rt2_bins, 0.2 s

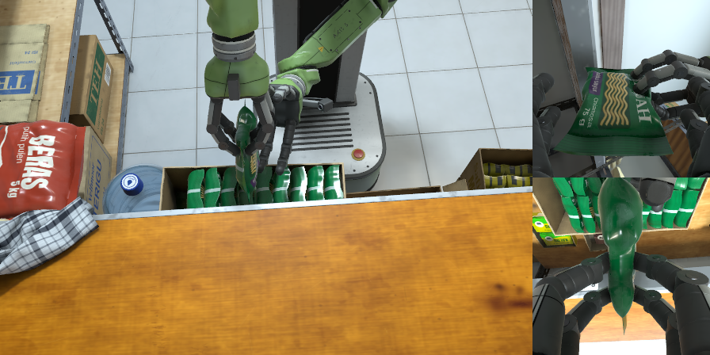R 560 -209 474, 44 -2 -90, 7 100 1, 8, tips 18 -12 147, 18 12 146, -18 12 146, -18 -10 146. L 514 -167 413, 84 -27 47, -48 2 88, 126, tips 18 71 147, 18 -71 147, -18 -71 147, -18 71 147. Camera 963 -159 1183, -43 -2 -90, 5 100 -5

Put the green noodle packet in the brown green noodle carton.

0 129 104 122 128 138 130 242 128 128 128 128 128 128 128 128 128 128 128 128 116 148 125 127 127 123 2 128 128 128 128 128 128 128 128 128 128 128 128
